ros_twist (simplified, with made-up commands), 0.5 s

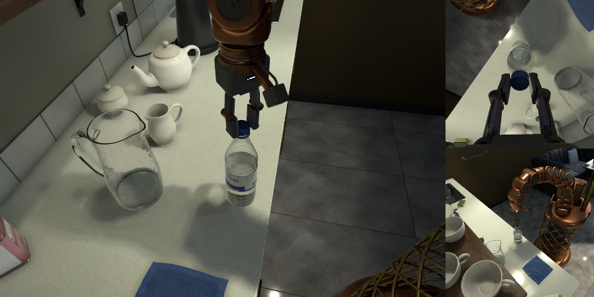R 558 -248 223, 0 -1 -100, 93 36 0, 30. Camera 629 157 584, -6 -69 -72, -99 13 -5

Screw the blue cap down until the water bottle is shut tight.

twist: {linear: {x: -0.001, y: 0.000, z: -0.021}, angular: {x: 0.01, y: 0.00, z: -0.25}}
gripper: {position: 0.000}
